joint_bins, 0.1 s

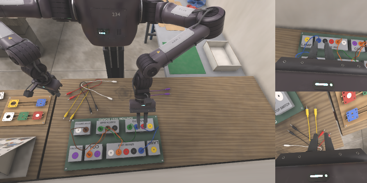R joints 125 69 -127 126 -80 6 -17, 377 -299 1034, 0 0 -100, -34 -94 0, 18. L joints 116 36 -122 113 -53 -30 -19, 591 129 1087, 71 -1 -71, -2 -100 0, 18. Torso joints 808. Base. Camera 769 37 1722, -49 12 -87, 9 99 9

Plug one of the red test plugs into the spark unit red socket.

120 123 130 139 133 121 169 41 128 126 130 128 125 128 131 41 128 128 128 128
